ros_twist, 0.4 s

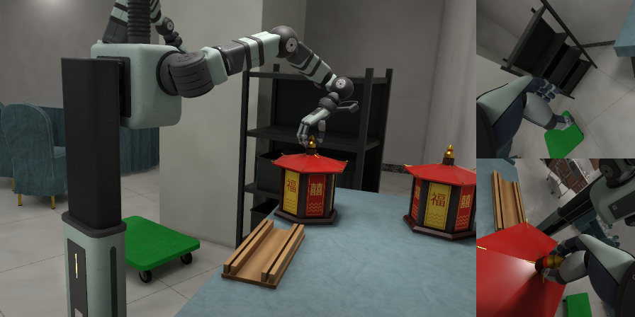R 456 -347 241, 0 0 -100, -87 49 0, 25, tips 13 21 104, 18 58 105, 3 57 105, -10 53 103. L 452 267 429, 0 -1 -100, -100 0 0, 51, tips 13 -7 104, 18 -71 105, 3 -71 105, -11 -71 102. Base. Camera -672 -1080 487, 71 66 -22, 69 -73 4

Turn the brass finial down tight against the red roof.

right_twist: {linear: {x: -0.001, y: 0.003, z: 0.000}, angular: {x: 0.01, y: -0.01, z: 1.68}}
right_gripper: {position: 0.039}
right_thumb: {thumb_x: 0.000, thumb_y: -0.018, thumb_z: 0.000}
right_index: {index_x: 0.000, index_y: 0.015, index_z: 0.000}
right_middle: {middle_x: 0.000, middle_y: 0.022, middle_z: 0.000}
right_ring: {ring_x: 0.000, ring_y: 0.028, ring_z: 0.000}
left_twist: {linear: {x: 0.000, y: 0.000, z: 0.000}, angular: {x: 0.00, y: 0.00, z: 0.00}}
left_gripper: {position: 0.052}
left_thumb: {thumb_x: 0.000, thumb_y: 0.000, thumb_z: 0.000}
left_index: {index_x: 0.000, index_y: 0.000, index_z: 0.000}
left_middle: {middle_x: 0.000, middle_y: 0.000, middle_z: 0.000}
left_ring: {ring_x: 0.000, ring_y: 0.000, ring_z: 0.000}
cmd_vel: {linear: {x: 0.000, y: 0.000}, angular: {z: 0.000}}
